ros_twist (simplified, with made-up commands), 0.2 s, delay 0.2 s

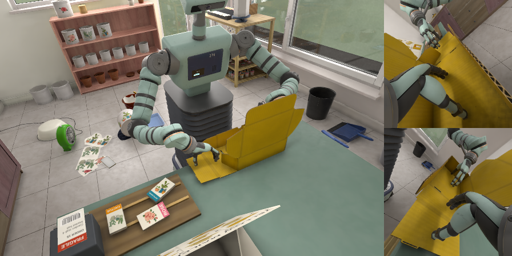R 507 -207 815, 1 7 -100, 18 98 7, 66, tips 13 0 105, 17 79 106, 3 79 105. L 507 31 798, 0 -1 -100, -24 97 -1, 81, tips 12 11 103, 18 -89 104, 3 -90 106. Base. Camera 1093 -465 1467, -75 28 -60, 41 91 -9

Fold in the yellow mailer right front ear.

right_twist: {linear: {x: 0.000, y: 0.000, z: 0.000}, angular: {x: 0.00, y: 0.00, z: 0.00}}
right_gripper: {position: 0.066}
right_thumb: {thumb_x: 0.000, thumb_y: 0.000, thumb_z: 0.000}
right_index: {index_x: 0.000, index_y: 0.000, index_z: 0.000}
right_middle: {middle_x: 0.000, middle_y: 0.000, middle_z: 0.000}
left_twist: {linear: {x: -0.001, y: 0.001, z: -0.006}, angular: {x: 0.04, y: 0.02, z: 0.00}}
left_gripper: {position: 0.081}
left_thumb: {thumb_x: 0.000, thumb_y: 0.000, thumb_z: 0.000}
left_index: {index_x: 0.000, index_y: 0.000, index_z: 0.000}
left_middle: {middle_x: 0.000, middle_y: 0.000, middle_z: 0.000}
cmd_vel: {linear: {x: 0.000, y: 0.000}, angular: {z: 0.00}}
